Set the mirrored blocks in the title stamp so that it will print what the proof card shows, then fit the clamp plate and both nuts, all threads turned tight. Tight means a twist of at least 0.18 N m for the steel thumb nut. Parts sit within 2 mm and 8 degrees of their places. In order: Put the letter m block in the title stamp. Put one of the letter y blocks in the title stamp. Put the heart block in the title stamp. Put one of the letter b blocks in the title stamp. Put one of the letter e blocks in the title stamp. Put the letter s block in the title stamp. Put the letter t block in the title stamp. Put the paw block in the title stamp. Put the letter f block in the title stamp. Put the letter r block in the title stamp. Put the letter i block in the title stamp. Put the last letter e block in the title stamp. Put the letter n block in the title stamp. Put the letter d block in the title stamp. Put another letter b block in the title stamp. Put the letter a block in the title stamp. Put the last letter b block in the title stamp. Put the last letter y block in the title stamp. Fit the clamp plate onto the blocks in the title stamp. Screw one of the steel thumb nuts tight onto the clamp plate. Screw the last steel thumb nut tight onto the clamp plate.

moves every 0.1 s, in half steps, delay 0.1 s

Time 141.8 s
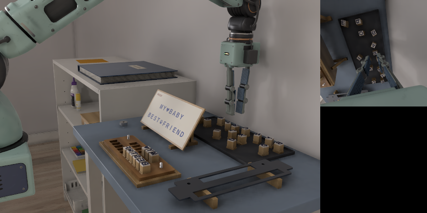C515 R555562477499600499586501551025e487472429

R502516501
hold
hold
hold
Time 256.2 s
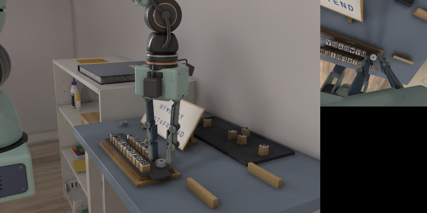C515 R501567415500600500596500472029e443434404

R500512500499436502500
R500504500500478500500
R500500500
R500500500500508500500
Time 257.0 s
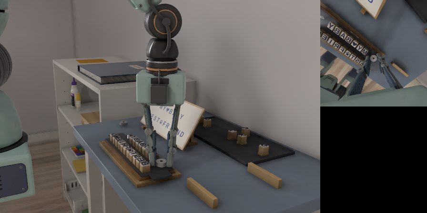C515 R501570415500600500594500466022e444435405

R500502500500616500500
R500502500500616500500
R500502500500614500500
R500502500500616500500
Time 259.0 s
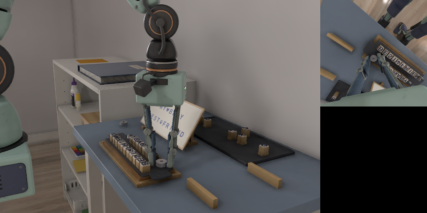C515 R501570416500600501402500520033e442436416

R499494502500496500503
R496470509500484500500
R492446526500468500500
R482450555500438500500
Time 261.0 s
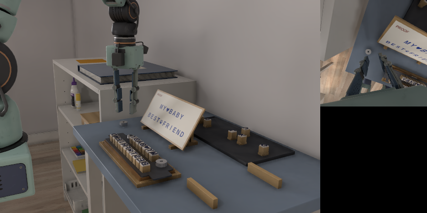C515 R473565496500600499596500472036e440442437

R496524509503486499500
R500510500
hold
hold
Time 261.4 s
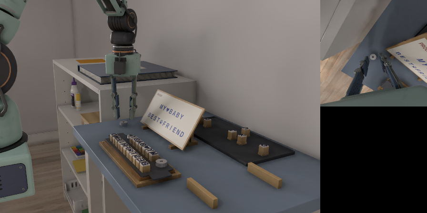C515 R472570498500600500599500483036e442444439

hold
R497508498500502500500
R494516498498504499500
R496520499
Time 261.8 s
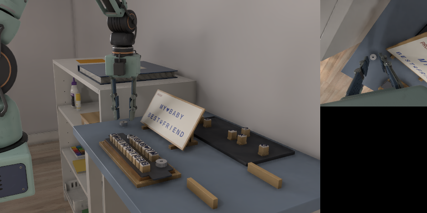C515 R472571498500600500598500482036e442444440

R500518500
R501512498
R500508500500500500478
hold
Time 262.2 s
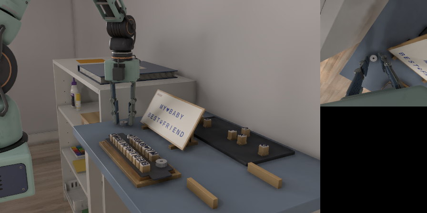C515 R472574498500600499598500482033e442445441

hold
hold
R500496500500498500500
R501478498500484500500
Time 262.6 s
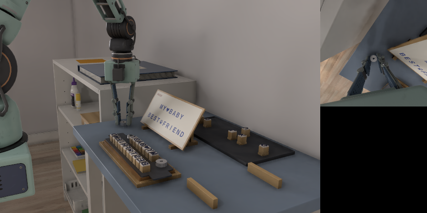C515 R472574498500600499598500482022e442445441

R502460494500464500500
R503456481502436501500
R506462470502410501500
R508468460500400500500
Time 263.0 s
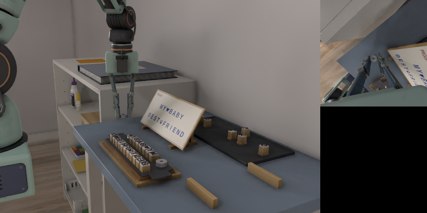C515 R472566494500600500596500527022e442441433

R508470452500400500500
R509470443500398500500
R513470434500398500500
R516472422498398499500
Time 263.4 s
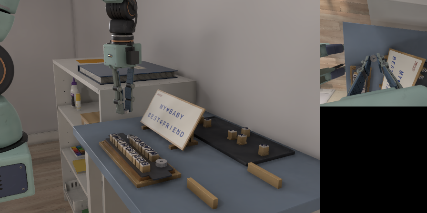C515 R475559482501600501551499586022e440436421

R518476411497402501500
R518488404499410502500
R518506404500420500500
R511534433498446499500
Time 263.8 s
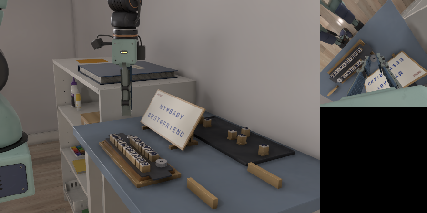C515 R479557462500600501487499599022e434433410

R504554469498474499500
R503548492497490501500
R501526498
R500508500
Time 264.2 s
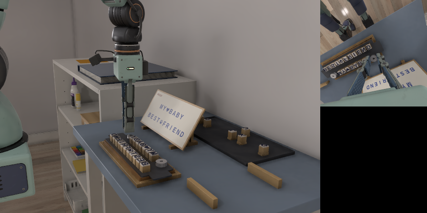C515 R480566458500600499475501597022e439434412

hold
hold
hold
R500504500
R501508498
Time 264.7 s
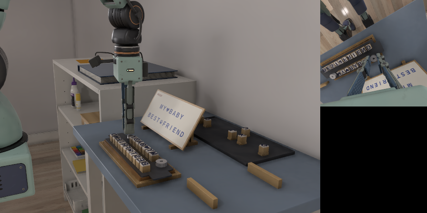C515 R480566458500600499475501597022e440434412

R501510498
R500508500
hold
R500502500
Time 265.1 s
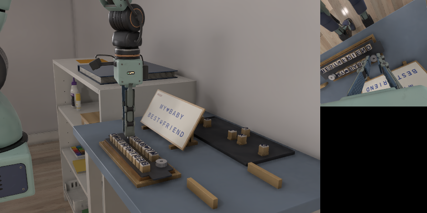C515 R480568458500600499475501597022e441435413

hold
hold
R500502500
R500506500500508500500
R500504500500546500500
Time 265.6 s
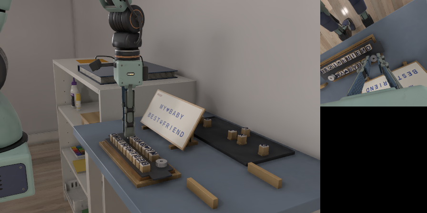C515 R480569458500600499477501597023e441435413

R500502500500588500500
R500502500498608499500
R500502500498612499500
R500502500500614500500
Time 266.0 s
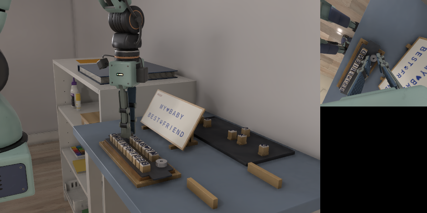C515 R480569458500600499549500587022e440435414

R500502500500614500500
R500502500500612500500
R500502500500612500500
R500502500498614499500
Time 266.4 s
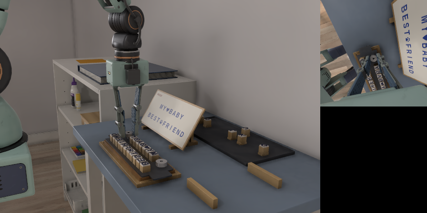C515 R480569458500600500598500521022e438434416

R500502500500612500500
R501502498500612500500
R500502500500612500500
R500502500500614500500
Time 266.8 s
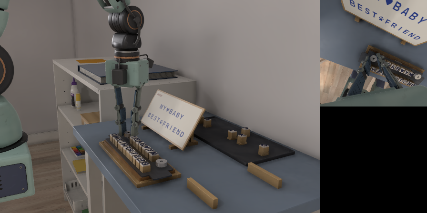C515 R479569458500600500581500442022e437434418

R500502500500614500500
R500502500500614500500
R500502500500614500500
R500502500500612500500
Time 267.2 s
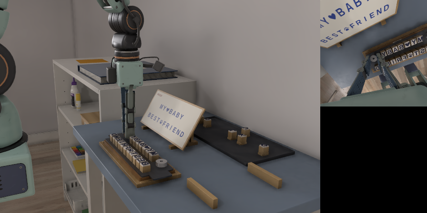C515 R479569458500600500510500400022e435435419

R500502500500612500500
R500502500500614500500
R500502500500614500500e487502516
R500502500500612500500
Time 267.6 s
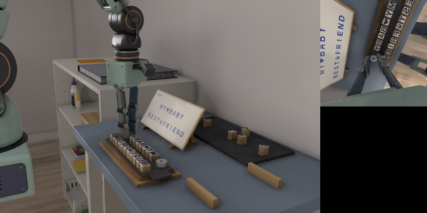C515 R479569458500600500432500426022e433435421

R500502500500614500500
R500502500500612500500
R500502500500612500500
R500502500500612500500
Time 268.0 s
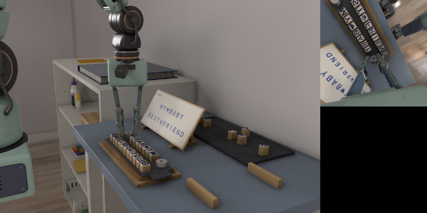C515 R479569458500600500400500502022e431435424

R500502500500604500500
R500502500500566500500
R500502500500526500500
hold
